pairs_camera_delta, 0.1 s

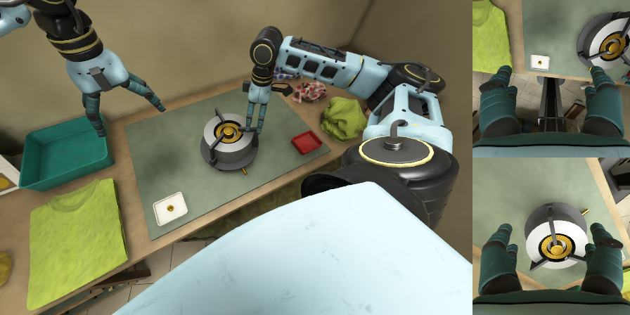R 71 -148 597, -1 51 86, -22 84 -50, 112, tips 19 -66 131, 19 66 131, -19 66 131, -19 -66 131. L -240 -99 386, 0 51 86, 83 -48 29, 112, tips 19 66 131, 19 -66 131, -19 -66 131, -19 66 131. Base. Head -34 59. Camera 664, 0 -51 -86

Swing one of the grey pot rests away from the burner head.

R: position x=+0 y=+1 z=+0 rotation rx=-0.1 ry=+0.3 rz=-0.5 thumb thumb_x=+0 thumb_y=+4 thumb_z=+0 index index_x=+0 index_y=-4 index_z=+0 middle middle_x=+0 middle_y=-4 middle_z=+0 ring ring_x=+0 ring_y=+4 ring_z=+0 | L: position x=-1 y=+1 z=+1 rotation rx=+0.2 ry=+0.2 rz=-0.1 thumb thumb_x=+0 thumb_y=-3 thumb_z=+0 index index_x=+0 index_y=+3 index_z=+0 middle middle_x=+0 middle_y=+4 middle_z=+0 ring ring_x=+0 ring_y=-4 ring_z=+0 | base forward=+0 left=+0 turn_left=+0.0
